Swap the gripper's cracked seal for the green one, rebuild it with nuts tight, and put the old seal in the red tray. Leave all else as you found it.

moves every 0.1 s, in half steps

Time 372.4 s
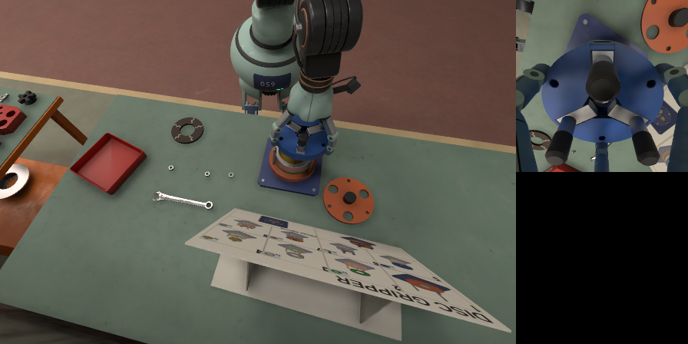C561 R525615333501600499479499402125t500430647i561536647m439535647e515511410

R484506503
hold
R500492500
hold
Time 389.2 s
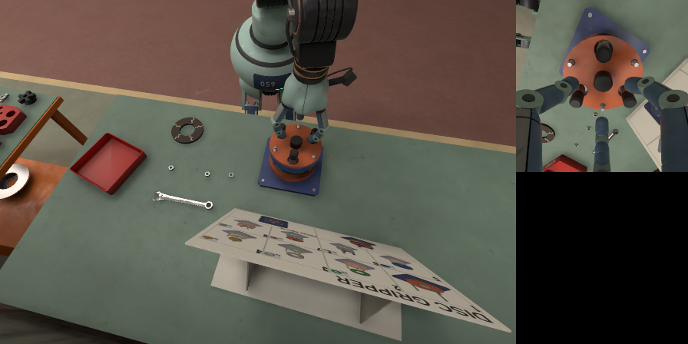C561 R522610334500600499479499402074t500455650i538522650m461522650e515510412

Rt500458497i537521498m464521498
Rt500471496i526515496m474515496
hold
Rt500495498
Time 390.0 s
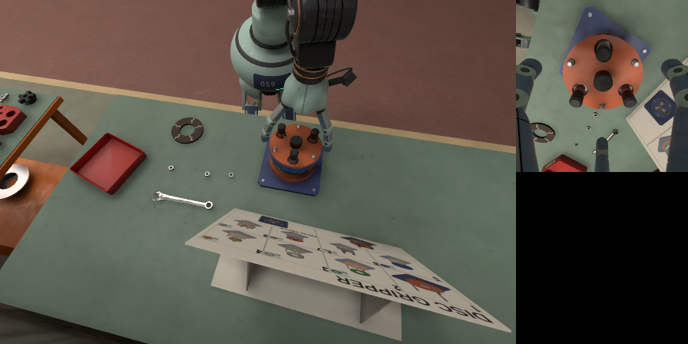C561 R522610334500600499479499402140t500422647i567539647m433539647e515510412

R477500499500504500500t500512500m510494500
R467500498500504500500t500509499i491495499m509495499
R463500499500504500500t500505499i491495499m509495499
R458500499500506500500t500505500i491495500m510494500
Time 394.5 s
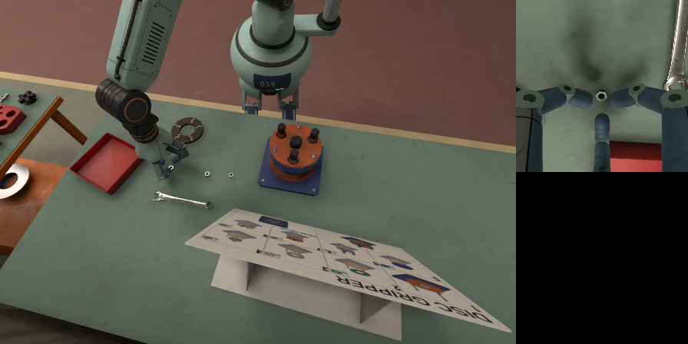C561 R434650332500600499415500447025t500480632i518510633m483510633e476537390

R500524500500536500500
R500520500t500505500i495498500m504497500
hold
R500504500t500505500i495498500m505497500
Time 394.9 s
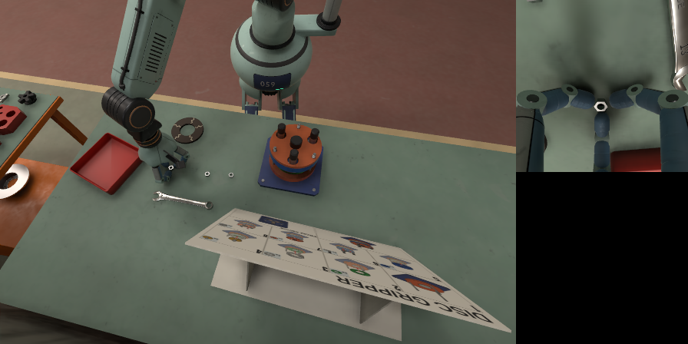C561 R434654332500600499408500461018t500483633i515509633m485509633e475539389

Rt500504500i496497500m504498500
Rt500504500i496497500m504498500
Rt500504500i496497500m504498500
Rt500499500i499500500m501500500
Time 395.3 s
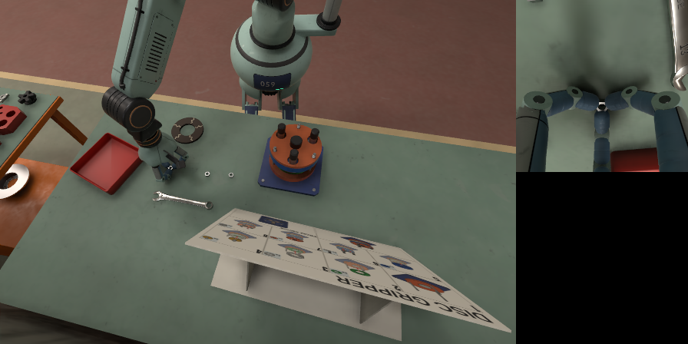C561 R434654332500600499408499461010t500487633i511506633m489507633e475539389

Rt500502498i496498497m504497497
Rt500505495i492495493m508495493
Rt500508495i490494492m510494492
Rt500507496
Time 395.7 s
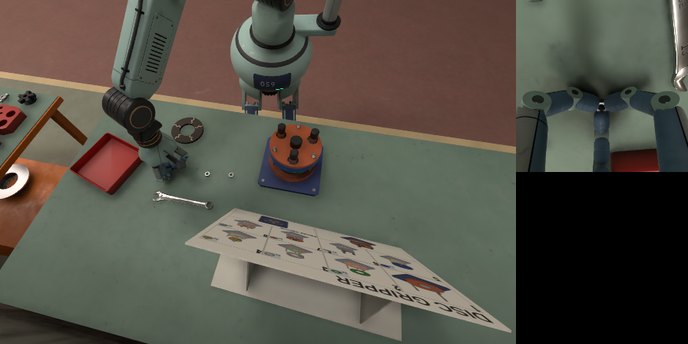C561 R434654332500600499408500461008t500488631i510506631m489506631e475539389

hold
Rt500506496
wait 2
R500486500
R500472500
R500454500
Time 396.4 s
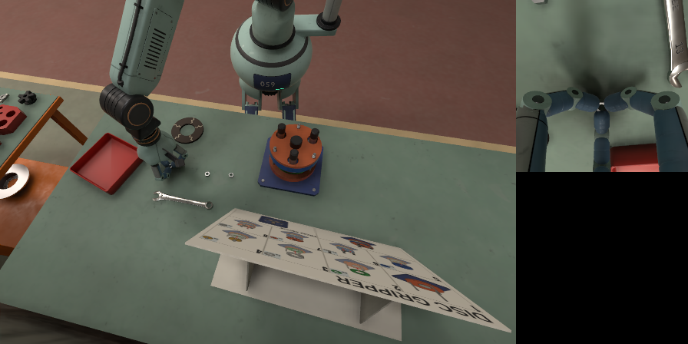C561 R434651332500600499408500461008t500488631i510506632m489506631e475538390

R500438500
R500416500500498500500
R501404498500496500500
R507390498500490500500
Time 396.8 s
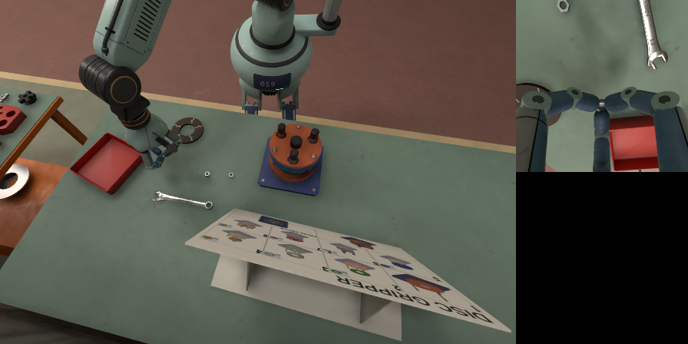C561 R434634332500600499409499460008t500488631i510506632m490506631e479530395

R519386500501486498500
R555406499501484498500
R589432497502484501500
R614466497502484501500
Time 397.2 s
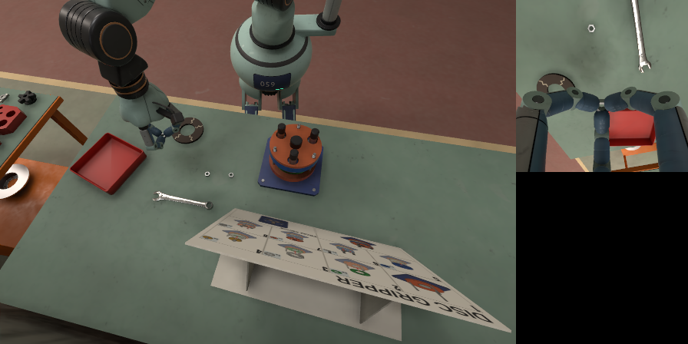C561 R445614332500600499414499449008t500488631i510506632m490506631e488520402

R623490495501484498500
R626498494501484498500
R625500496500484500500
R627500497500486500500
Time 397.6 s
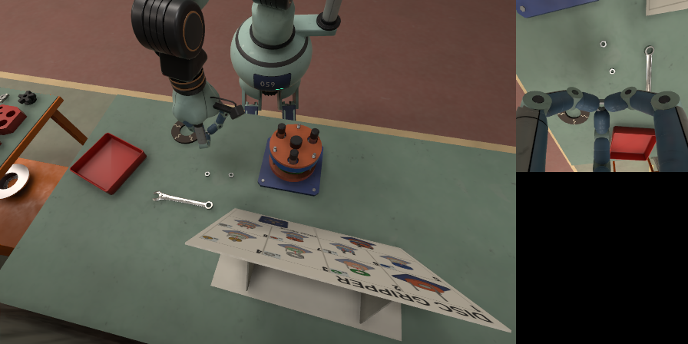C561 R473612330499600499421499439008t500488631i510506632m490506631e500514406

R625500498501488498500
R621500497501492498500
R613504496
R595514497
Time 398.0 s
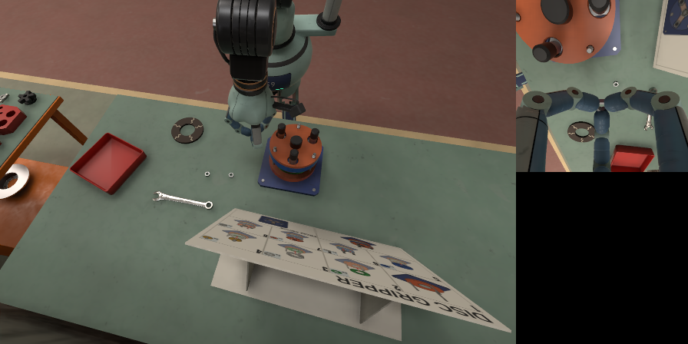C561 R499612330499600499424499435008t500488631i510506632m490506631e508512408

R570526497
R539536498
R515540500
R502526501
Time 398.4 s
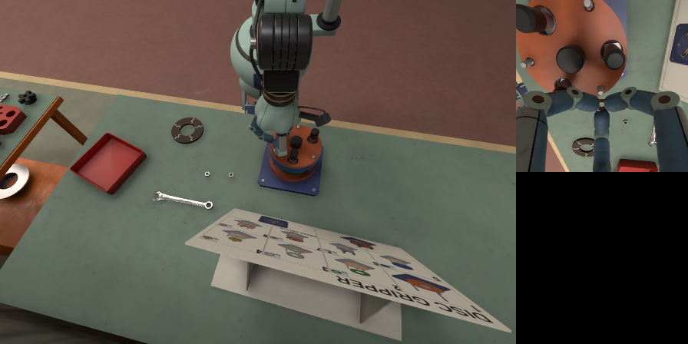C561 R509619329500600499424499435008t500488631i510506632m490506631e511514405

hold
hold
hold
R500506500
